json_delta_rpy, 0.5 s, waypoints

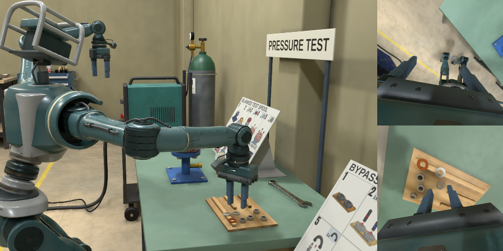R 369 -589 46, 1 0 -100, -19 98 0, 35. L 390 284 378, 0 0 -100, 0 -100 0, 110. Base. Camera -413 -1280 499, 64 74 -21, 76 -65 0

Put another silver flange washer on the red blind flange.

{"right": {"position": {"x": -0.4, "y": 1.3, "z": -25.5}}, "left": {"position": {"x": 0.1, "y": -0.1, "z": 0.0}}, "base": {"forward": -0.1, "left": -0.1, "turn_left": 0.0}}
